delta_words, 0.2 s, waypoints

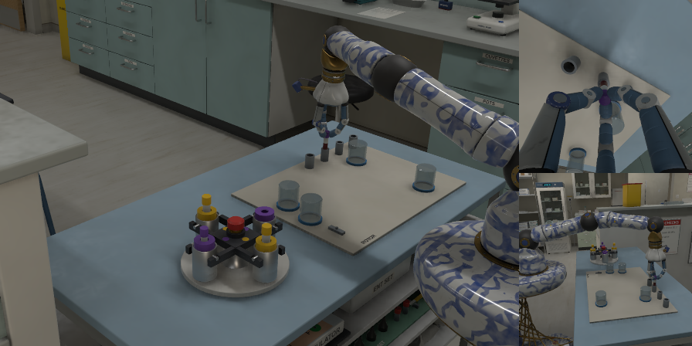R 199 672 1644, -3 100 6, 70 -2 72, 9, tips 0 -13 145, 9 5 146, -11 7 146. Base. Camera 764, 1 44 90, 100 -3 0

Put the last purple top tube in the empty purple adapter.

R up 22 near 1 open 29t500531477i463478461m537478462 B500500500
